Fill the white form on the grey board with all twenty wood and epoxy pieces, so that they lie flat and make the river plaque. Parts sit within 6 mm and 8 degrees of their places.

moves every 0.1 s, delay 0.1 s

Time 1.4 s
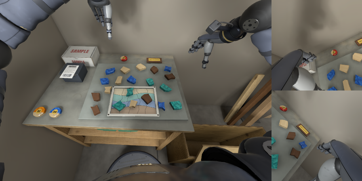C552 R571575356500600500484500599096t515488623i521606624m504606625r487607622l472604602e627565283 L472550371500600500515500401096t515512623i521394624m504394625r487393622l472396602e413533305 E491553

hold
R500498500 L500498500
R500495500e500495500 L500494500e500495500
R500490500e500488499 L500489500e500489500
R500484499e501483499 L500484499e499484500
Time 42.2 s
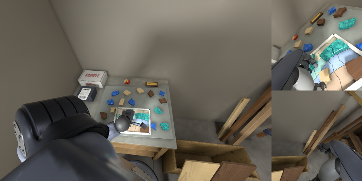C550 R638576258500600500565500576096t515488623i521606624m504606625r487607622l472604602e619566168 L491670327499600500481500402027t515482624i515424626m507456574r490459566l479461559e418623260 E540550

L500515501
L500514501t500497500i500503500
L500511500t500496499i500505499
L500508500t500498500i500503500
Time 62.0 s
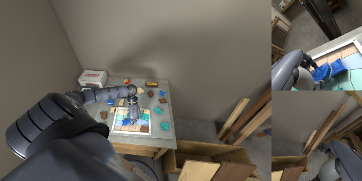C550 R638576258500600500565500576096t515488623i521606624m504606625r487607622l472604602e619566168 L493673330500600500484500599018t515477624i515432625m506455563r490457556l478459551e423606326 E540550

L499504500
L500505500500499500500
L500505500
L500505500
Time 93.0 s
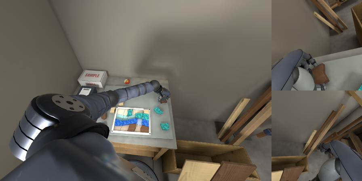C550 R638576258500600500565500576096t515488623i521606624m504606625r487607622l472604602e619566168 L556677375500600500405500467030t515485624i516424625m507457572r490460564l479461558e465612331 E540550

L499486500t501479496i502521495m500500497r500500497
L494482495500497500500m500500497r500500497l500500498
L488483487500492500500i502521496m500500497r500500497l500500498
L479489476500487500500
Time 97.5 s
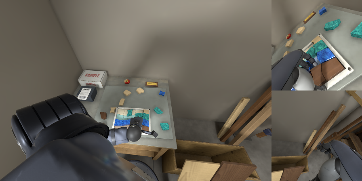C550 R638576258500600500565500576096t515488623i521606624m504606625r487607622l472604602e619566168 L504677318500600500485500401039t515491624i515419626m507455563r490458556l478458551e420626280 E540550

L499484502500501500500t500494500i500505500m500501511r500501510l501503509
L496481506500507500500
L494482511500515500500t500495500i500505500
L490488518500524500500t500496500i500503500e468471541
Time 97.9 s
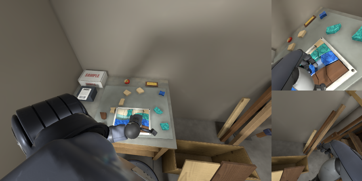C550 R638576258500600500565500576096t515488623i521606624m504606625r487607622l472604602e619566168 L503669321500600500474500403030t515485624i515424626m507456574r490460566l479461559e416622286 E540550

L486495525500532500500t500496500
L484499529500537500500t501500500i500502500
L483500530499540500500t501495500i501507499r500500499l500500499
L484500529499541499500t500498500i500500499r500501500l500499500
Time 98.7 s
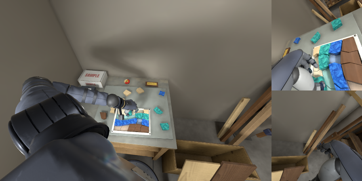C550 R638576257500600500565500576096t515488623i521606624m504606625r487607622l472604602e619566168 L492668341500600500406500467025t515480624i515426625m507456574r490460566l479461560e400581324 E540550

L491502515500518500500r500499500
L493503512500515500500
L496502507500509499500
hold
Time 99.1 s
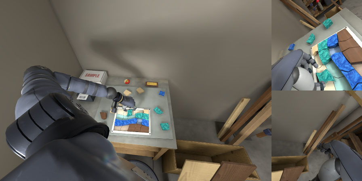C550 R638576257500600500565500576096t515488623i521606624m504606625r487607622l472604602e619566168 L488669348500600500400500491025t515480624i515426625m507456574r490460566l479461560e403573331 E540550

hold
hold
hold
hold
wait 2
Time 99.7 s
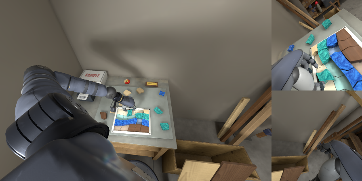C550 R638576258500600500565500576096t515488623i521606624m504606625r487607622l472604602e619566168 L488669348500600500400500492025t515480624i515426625m507456574r490459566l479461560e403573331 E540550

L501507499500499500500e503503502
L501514499
L500516500500499500500
L499515500t500497500i500504500
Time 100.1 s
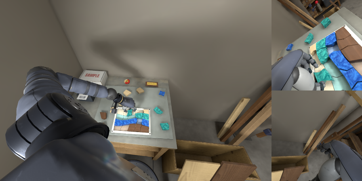C550 R638576258500600500565500576096t515488623i521606624m504606625r487607622l472604602e619566168 L489674347500600500400500491025t515480624i515426625m507456574r490459566l479461560e405576332 E540550

L500511500t500495499i500505499r500500499l500500499
L499507500t500497500i500503500r500501500
Lt500495499i500505499r500500499
Lt501489498i502511498m500500497r500500497l501499498
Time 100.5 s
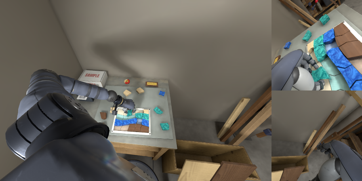C550 R638576258500600500565500576096t515488623i521606624m504606625r487607622l472604602e619566168 L488677347500600500400500490018t515476624i515430625m507456574r490460566l478461559e406578331 E540550

Lt501488497i502512497l501499497
Lt501485496i502515496m500500497r500500497
L500499500t501484496i501516495m500500497r500500497l500500498
L500493500t502484496i502517495m500500497r500500497l500500498
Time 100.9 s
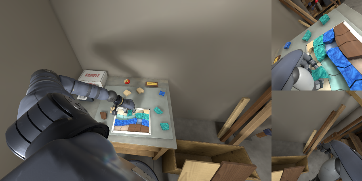C550 R638576258500600500565500576096t515488623i521606624m504606625r487607622l472604602e619566168 L488677347500600500400500490013t515473623i516434624m507456570r490460562l479460556e405578331 E540550

L500486499t501483495m500500497r500500497l500500498
L496482495500503500500t502483495m500500497r500500497l500499498
L492483490500507500500m500500497l500499498
L487490484500512500500
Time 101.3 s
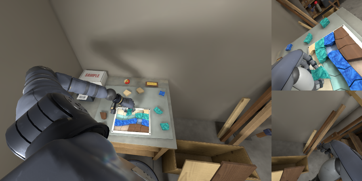C550 R638576258500600500565500576096t515488623i521606624m504606625r487607622l472604602e619566168 L487671346500600500400500493013t515473623i516434625m507456566r490460559l479459554e404574331 E540550

L485498480500515500500i502517495m500500497r500499498l500499498
L486504482500513500500
L490506487500509500500
L495504493499505500500m500499499r499499499
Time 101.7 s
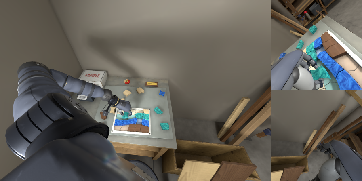C550 R638576258500600500565500576096t515488623i521606624m504606625r487607622l472604602e619566168 L481671338500600501401500513013t515473623i516434625m507456563r490459557l478458551e401569331 E540550

hold
L500500500
hold
hold
L499502501
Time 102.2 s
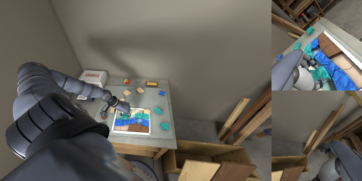C550 R638576258500600500565500576096t515488623i521606624m504606625r487607622l472604602e619566168 L481672337500600500401500515013t515473623i516434625m507455562r490458556l478458551e401569331 E540550

L498504502500499500500
L499504502
L500504501
L500505499
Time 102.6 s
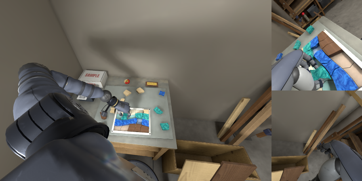C550 R638576258500600500565500576096t515488623i521606624m504606625r487607622l472604602e619566168 L480673338500600499401500514013t515473623i516434625m507455562r490458556l478458551e402570331 E540550

L500505499
L500505499
L500505500
L500506500500499500500
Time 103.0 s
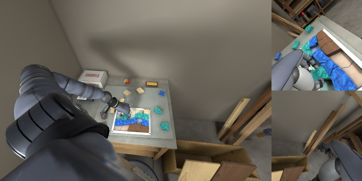C550 R638576258500600500565500576096t515488623i521606624m504606625r487607622l472604602e619566168 L480675338500600500401500514013t515473623i516434625m507455562r490458556l478458551e402572331 E540550

L500506500
L500504500
L500502500
hold
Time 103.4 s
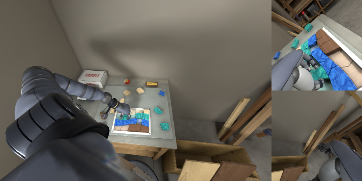C550 R638576258500600500565500576096t515488623i521606624m504606625r487607622l472604602e619566168 L480677338500600500401501513013t515473623i516434625m507455562r490458556l478458551e403573330 E540550

hold
Lt501490498i501509498r500499500
Lt500499500i500501500r500500499
Lt500501500i500499500r500501500
Lt500501500i500498500r500501500
Li500499500
Lr500499500
L500497500
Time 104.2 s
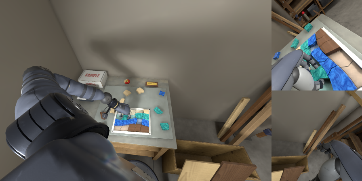C550 R638576258500600500565500576096t515488623i521606624m504606625r487607622l472604602e619566168 L480678338500600500401500513017t515475624i516431625m507455562r490459556l478458551e402574330 E540550

L500490500
L501483503500497500500t500508500i500493500m500501502r500501502l500501501
L504478509500491500500t500517500i500484500m500501507r500501504l501502503
L507480515500485500500i500485500m500502507l501503504
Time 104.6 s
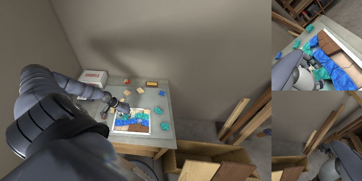C550 R638576258500600500565500576096t515488623i521606624m504606625r487607622l472604602e619566168 L481673339500600500400500510023t515479624i516427625m507456564r490459557l478459552e401569331 E540550

L509489520500481500500t500510500i499490500m499501507r500501506l501501505
L510495522500480500500m499500505
L510497523500479500500r500500504l500500503e498514494
L512499527500474500500r500500502e497525489
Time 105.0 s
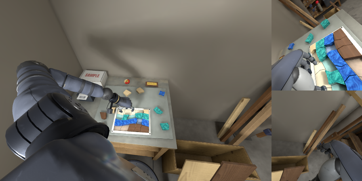C550 R638576258500600500565500576096t515488623i521606624m504606625r487607622l472604602e619566168 L485668348500600500402500483042t515493624i515414625m506457573r490460564l479461557e401570330 E540550

L514500533500468500500m500500501r500500502l500500502e501535487
L516499540501464500500e506545484
L518500544501460500500
L519500546500457500500
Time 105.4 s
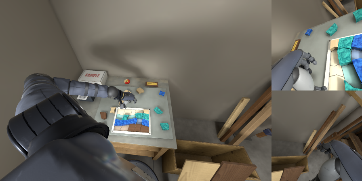C550 R638576258500600500565500576096t515488623i521606624m504606625r487607622l472604602e620566168 L491668362500600500421500439043t515493624i515414625m506457574r490460566l479461560e404589324 E540550

L521500547500456500500
L521500547500456501500
L522500547501457501500
L522500545501458501500
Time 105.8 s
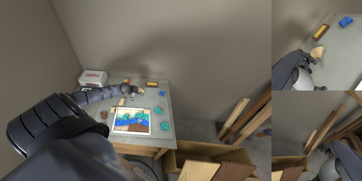C550 R638576258500600500565500576096t515488623i521606624m504606625r487607622l472604602e619566168 L499668383500600499475499403043t515493624i515414625m506457574r490460566l479461560e425611321 E540550

L521501543500459500500e573519513
L519502537500465500500
L515502527501475501500
L510502516501485501500
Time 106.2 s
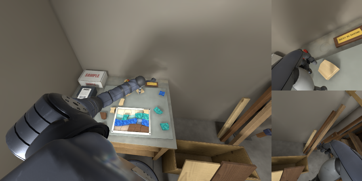C550 R638576258500600500565500576096t515488623i521606624m504606625r487607622l472604602e619566168 L506669398501600499525499403043t515493624i515414625m506457574r490460566l479461560e447617325 E540550

L505501507500493500500
L502500501500498500500
hold
L501499500
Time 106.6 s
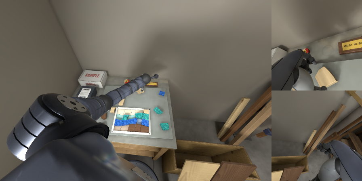C550 R638576258500600500565500576096t515488623i521606624m504606625r487607622l472604602e619566168 L509670403500600500539500408043t515493624i515414625m506457574r490460566l479461560e457616327 E540550

hold
hold
L500499501
hold
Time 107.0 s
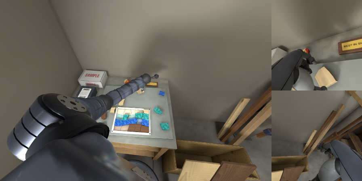C550 R638576258500600500565500576096t515488623i521606624m504606625r487607622l472604602e619566168 L509669403500600500539500408043t515493624i515414625m506457574r490460566l479461560e457616327 E540550

hold
hold
L500507499
L500514498
L500516498500501500500
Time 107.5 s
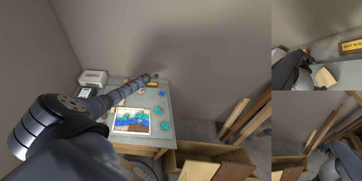C550 R638576258500600500565500576096t515488623i521606624m504606625r487607622l472604602e619566168 L509671403500600500539500408043t515493624i515414625m506457574r490460566l479461560e457616326 E540550

L500514500t500496500i500503500
L500511500t500494500i500506500l500500499
L500507500t500496500i500503500l501500500
L500504500t500496500i500505500
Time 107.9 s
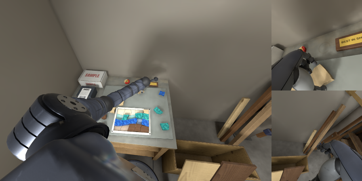C550 R638576258500600500565500576096t515488623i521606624m504606625r487607622l472604602e619566168 L509677402500600500538500408036t515489624i515418625m506457574r490460566l478461559e458617326 E540550

Lt500496500i500505500
Lt500496500i500505500
hold
Lt501489499i502511499m500500498r500499498l500500498
Lt501481498i502518497m500500497r500500497
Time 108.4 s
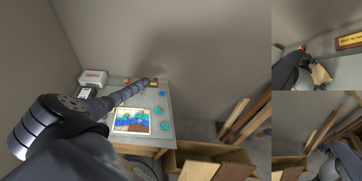C550 R638576258500600500565500576096t515488623i521606624m504606625r487607622l472604602e619566168 L509677403500600500538500408033t515487624i515421625m506457574r490460566l479461559e458617325 E540550

Lt501480497i502519496m500500497r500500497l500500497
L500498500t502479497i502521496m500500497r500500497
L500492500m501500497r500500497l501500498
L499486499t502478496m501500497r500500497l501499498
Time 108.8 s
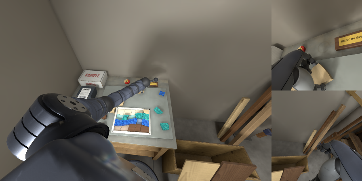C550 R638576258500600500565500576096t515488623i521606624m504606625r487607622l472604602e619566168 L509677402500600500538500408031t515486624i515422625m506457570r490460562l479461556e458617326 E540550

L497483495500505500500m500500497r500500497l500499498
L494484490500513500500
L491489482500523500500m500500497r500499497l500500498e456497496
L488494474500531500500
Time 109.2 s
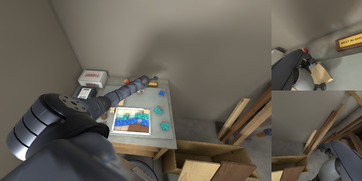C550 R638576258500600500565500576096t515488623i521606624m504606625r487607622l472604602e619566168 L507670399500600500526500403031t515485624i515422625m506457566r490460559l479460554e446617325 E540550

L486498469500537500500m500499497l500499498
L485499467500540500500
L485500466499540500500r499499499l500499499
L485500466499540500500
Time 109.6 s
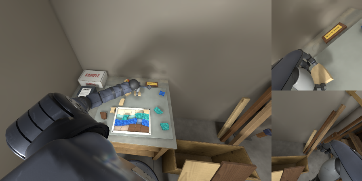C550 R638576258500600500565500576096t515488623i521606624m504606625r487607622l472604602e620566168 L501669386499600501471500404032t515485624i515422625m506456563r491459557l478459552e422608322 E540550

L485500467499541499500e457454509
L485500468499541499500m500499500r500498499e466450514
L485500469499539499500e477452515
L486500469499537500500e486456515
